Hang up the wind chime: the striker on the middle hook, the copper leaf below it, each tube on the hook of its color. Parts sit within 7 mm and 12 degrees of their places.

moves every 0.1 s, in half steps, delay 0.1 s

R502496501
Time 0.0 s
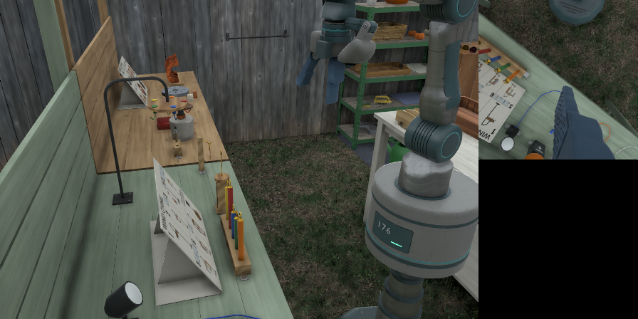C527 R555581479500600499556500417090e636528526

B500498500
B499492500
B499483500
B498474500
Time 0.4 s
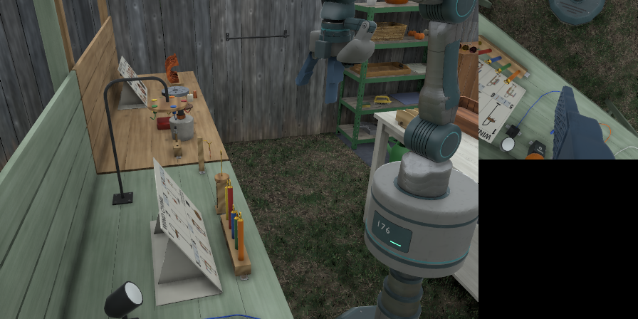C527 R554581481500600500556500417090e634528529

R499498507 B498466500
B497458500
B496451500
B495445500
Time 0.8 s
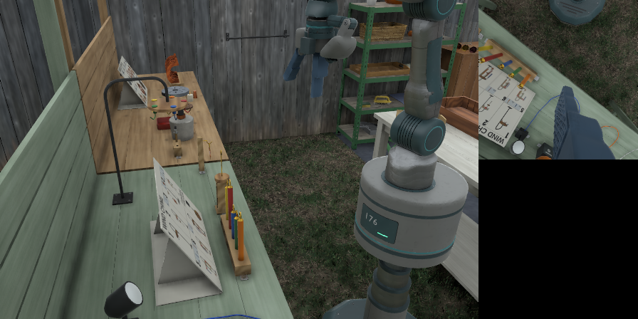C527 R546581493500600500556500417090e629528538

B495439500
B495434499
B495430499
B495428500
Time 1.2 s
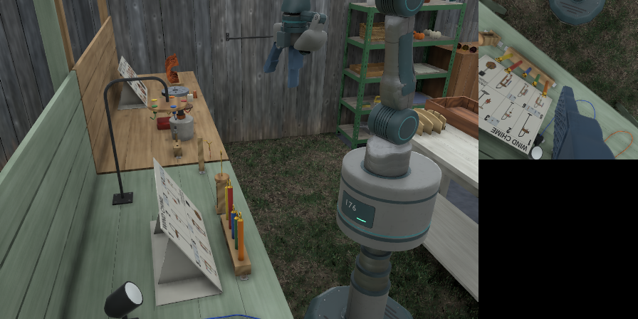C527 R532581519500600499556500417090e613528566

B495426500
B495426500
B495426500
B495428500
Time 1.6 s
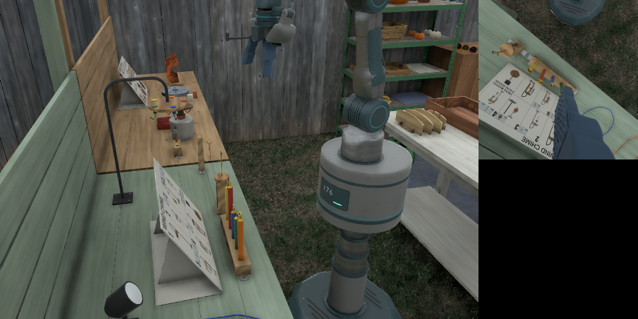C527 R516581546500600499556500417090e598528593

B494430499
B495434499
B495438500
B496444500
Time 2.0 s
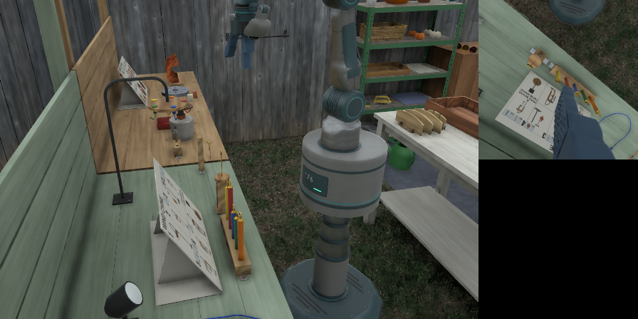C527 R502581571500600499556499417090e584528617

B496451500
B497458500
B497466500
B499474500
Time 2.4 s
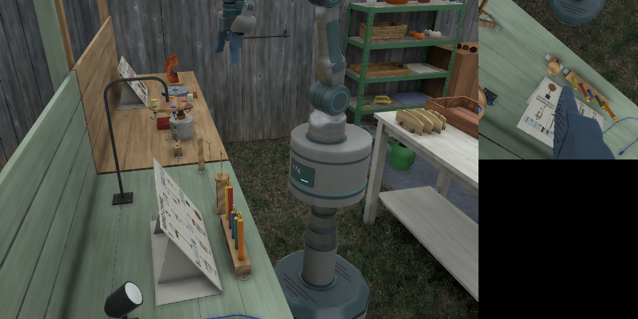C527 R494581586500600499556499417090e575528632

B499482500
B500491500
hold
hold
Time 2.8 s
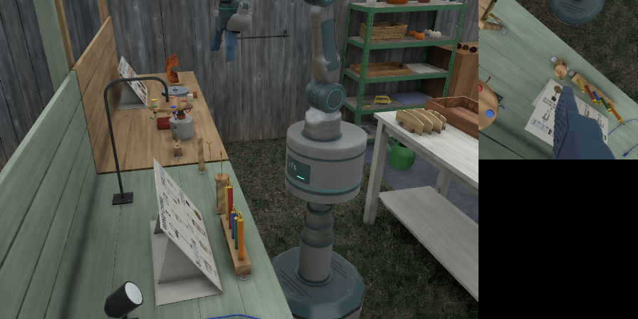C527 R492581590500600499556500417090e572528636

hold
hold
hold
hold
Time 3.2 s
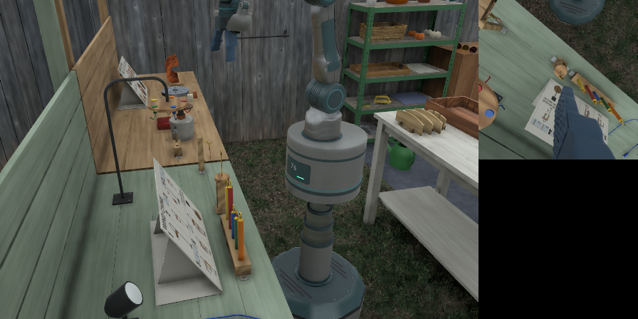C527 R492581590500600499556500417090e572528636

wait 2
R496490502e500492500
R496480502e500480500
R496466502e503466500
R497458500e501458498
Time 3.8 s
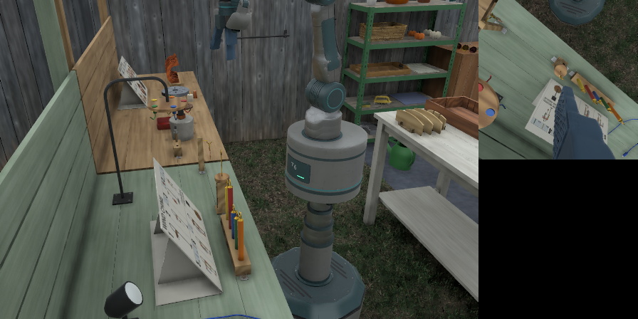C527 R492579590500600499556500417090e572527636

R497446500e500456500
R496444499e498456499
R494450501e500456500
R496456502e500456500
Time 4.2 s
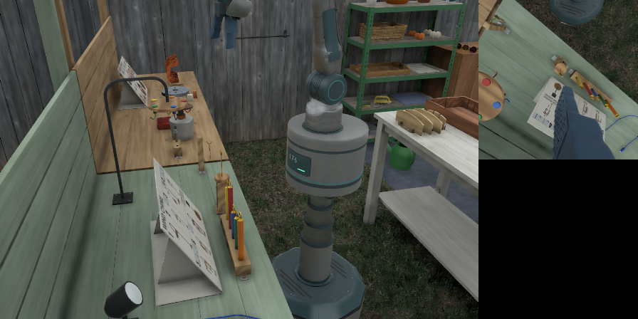C527 R492567590499600499556500417090e572516636

R496458502e503456500
R497454500e503456500
R497454500e501456498
R496454502e500456500
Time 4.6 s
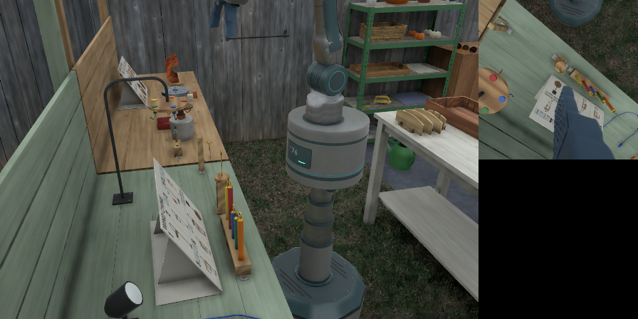C527 R492559590500600499556500417090e572509636

R496454502e500456500
R494456501e500456500
R496458499e503456500
R496458502e503456500
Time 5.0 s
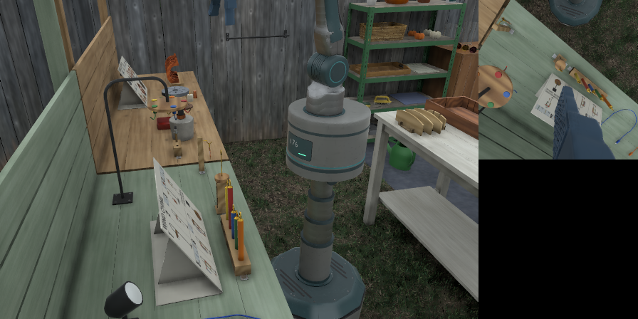C527 R492550590500600499556500417090e572500636

R496456502e503456500
R496454502e503456500
R496456499e501456498
R497462500e503456500
